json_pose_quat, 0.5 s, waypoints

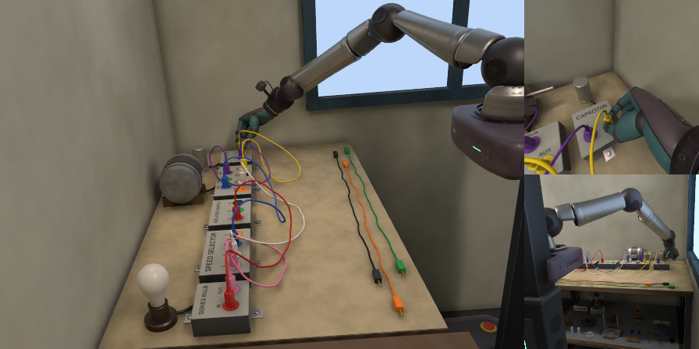R 655 -442 70, 39 42 -82, 69 -72 -4, 1, tips 16 36 124, 16 58 125, 7 45 63, -10 43 56, -22 42 51. Base. Camera 600 985 580, 0 -92 -40, -100 3 -8
{"arm": {"position": [0.655, -0.442, 0.070], "rotation": [0.128, -0.887, -0.350, -0.273], "gripper": 0.001, "thumb": [0.016, 0.036, 0.124], "index": [0.016, 0.058, 0.125], "middle": [0.007, 0.045, 0.063], "ring": [-0.010, 0.043, 0.056], "little": [-0.022, 0.042, 0.051]}, "base": [0.000, 0.000, 0.000]}

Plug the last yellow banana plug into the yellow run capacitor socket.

{"arm": {"position": [0.653, -0.438, 0.056], "rotation": [0.086, -0.913, -0.361, -0.167], "gripper": 0.000, "thumb": [0.021, 0.068, 0.108], "index": [0.023, 0.027, 0.108], "ring": [-0.010, 0.042, 0.056], "little": [-0.021, 0.041, 0.052]}}
